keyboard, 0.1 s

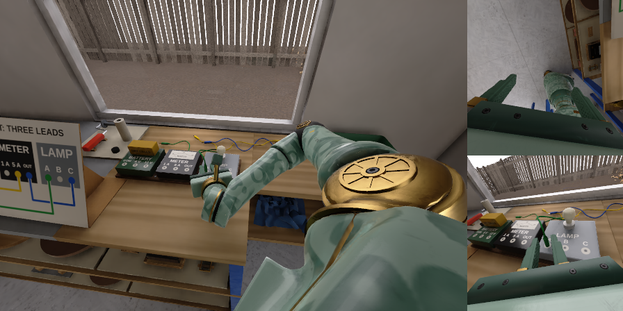R -88 423 423, -27 32 91, 96 0 28, 23. L -485 163 -97, 0 100 0, 62 0 79, 110. Base. Head -52 41. Camera 512, 0 65 76, 100 0 0

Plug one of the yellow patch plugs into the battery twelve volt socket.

R> a4 r19 s1
